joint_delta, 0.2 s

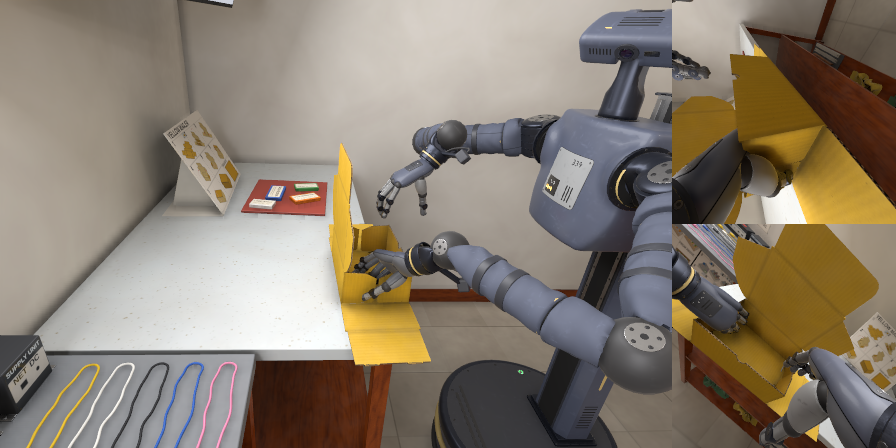R joints 74 38 -69 129 50 -96 71, 459 -84 939, 1 0 -100, 98 17 1, 94, tips 15 -7 124, 21 102 125, 4 101 125, -12 102 122, -27 98 105. L joints 52 47 -69 113 38 -46 -29, 568 117 824, 69 15 -71, -13 99 8, 13, tips 13 -39 124, 21 -82 129, 8 -52 122, -12 -65 121, -28 -75 109. Torso joints 616. Base. Camera 684 814 1326, -5 -90 -43, -100 4 4

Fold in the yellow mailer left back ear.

R486640529541565611372500t500500500i500500500m500499500r500500500l500502499 L484501496492476516502487t504482493i499495499m498511494r500500500l500500500 T498 B500500500
